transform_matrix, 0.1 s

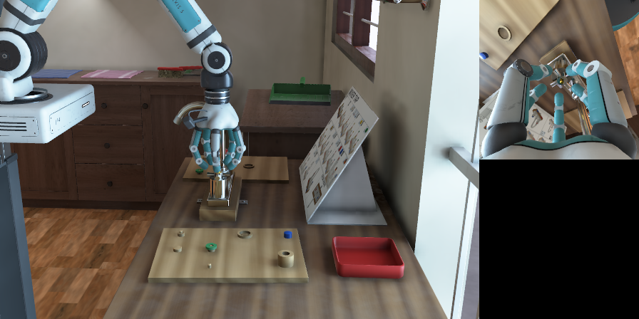R 517 42 940, 0 0 -100, -3 100 0, 48, tips 0 -32 146, 30 -10 147, 19 26 147, -19 26 147, -31 -10 147. Base. Camera 678 -1242 1352, -8 95 -30, 100 8 0
matrix: -1.000 -0.029 0.001 0.517 -0.029 1.000 -0.005 0.042 -0.001 -0.005 -1.000 0.940; gripper: 0.048; thumb: 0.000 -0.032 0.146; index: 0.030 -0.010 0.147; middle: 0.019 0.026 0.147; ring: -0.019 0.026 0.147; little: -0.031 -0.010 0.147
base: 0.000 0.000 0.000

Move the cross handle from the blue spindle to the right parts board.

matrix: -1.000 -0.030 -0.004 0.519 -0.030 1.000 0.000 0.043 0.004 0.000 -1.000 0.915; thumb: 0.000 -0.032 0.147; little: -0.030 -0.010 0.147
